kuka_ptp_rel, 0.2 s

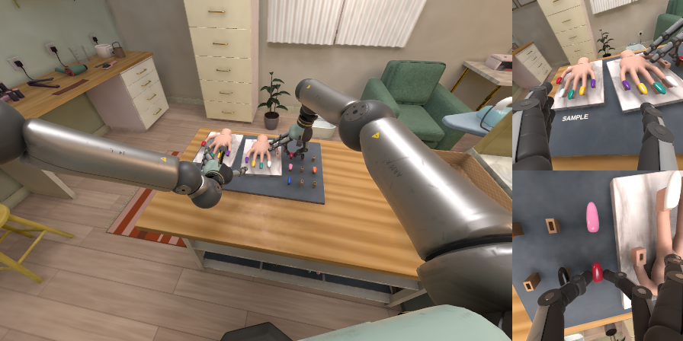R joints 94 13 -136 25 -60 49 47, 742 -294 865, 6 17 -98, 35 92 18, 13, tips 0 -16 145, 23 96 135, 0 15 146, -23 96 135. L joints 106 14 -132 108 -22 -59 -139, 664 -6 931, 88 -23 -40, -37 -88 -30, 126, tips 0 76 145, 23 -74 147, 0 -74 147, -23 -74 147. Torso joints 687. Camera 136 -16 1415, 69 -14 -71, -19 -98 0

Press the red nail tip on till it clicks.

R: PTP_REL {A1 1.02, A2 0.32, A3 0.42, A4 0.76, A5 -1.07, A6 -0.26, A7 -0.50}
R: GRIP(0.0)
R: SET_index({index_x 0.0, index_y -4.6, index_z 2.6})
R: SET_middle({middle_x 0.0, middle_y -1.4, middle_z -0.3})
R: SET_ring({ring_x 0.0, ring_y -2.5, ring_z 1.6})
L: PTP_REL {A1 -0.42, A2 -0.49, A3 0.68, A4 -0.82, A5 -0.72, A6 0.23, A7 0.21}
